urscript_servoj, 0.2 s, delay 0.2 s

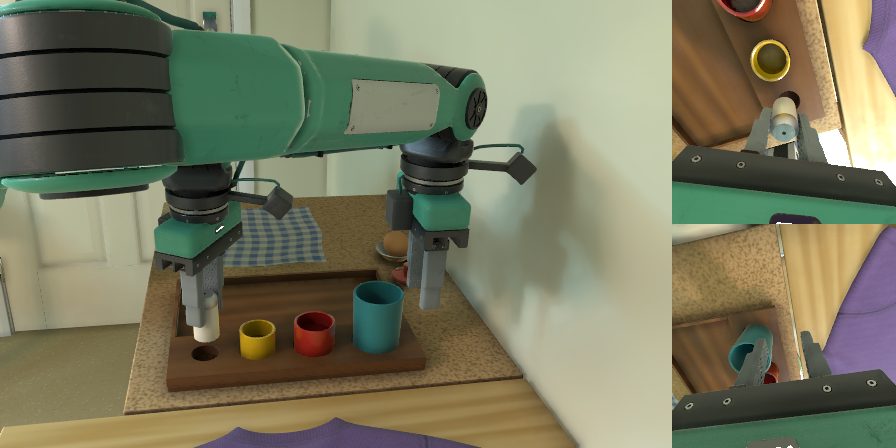R joints 108 40 -112 85 -75 81 -139, 670 -265 125, 0 0 -100, 0 -100 0, 39. L joints 84 -9 -86 90 84 -96 69, 426 -201 79, -1 1 -100, -50 -87 -1, 29. Torso joints 516. Base. Camera 456 -858 462, 17 90 -39, 98 -17 3
servoj([1.8869, 0.6917, -1.9578, 1.4822, -1.3170, 1.4102, -2.4215]) # right
rq_move(164) # right
servoj([1.4675, -0.1621, -1.4938, 1.5703, 1.4726, -1.6738, 1.2032]) # left
rq_move(188) # left
set_torso([0.516])
set_base([0.000, 0.000, 0.0000])

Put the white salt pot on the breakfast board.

servoj([1.4558, -0.1779, -1.5045, 1.5553, 1.4581, -1.6607, 1.2032]) # left
rq_move(209) # left
set_base([0.000, 0.000, 0.0001])
